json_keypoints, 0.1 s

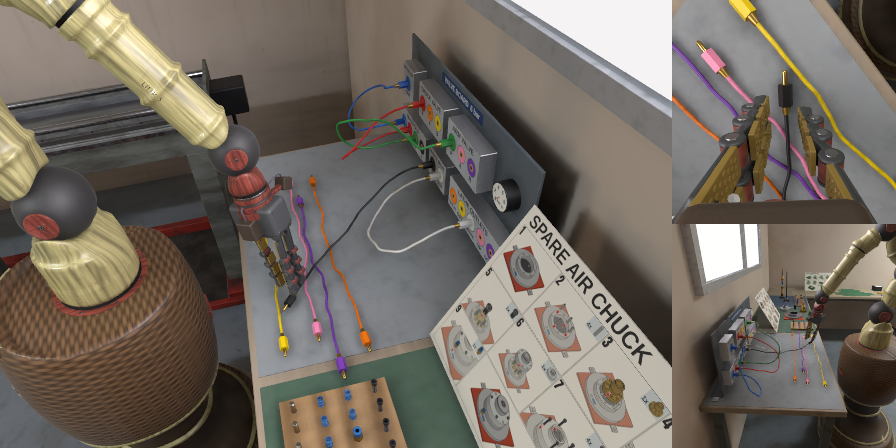R 363 -163 818, 10 -17 -98, -63 75 -20, 27. Base. Camera 256 -801 1506, 24 71 -66, 91 -40 -9
{"arm": {"points": [350.7, -142.9, 935.8, 377.8, -180.9, 822.8, 348.5, -145.8, 813.6]}, "base": [0.0, 0.0, 0.000]}

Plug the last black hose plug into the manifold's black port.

{"arm": {"points": [352.0, -142.9, 933.2, 379.0, -180.9, 820.2, 349.7, -145.8, 811.0]}}
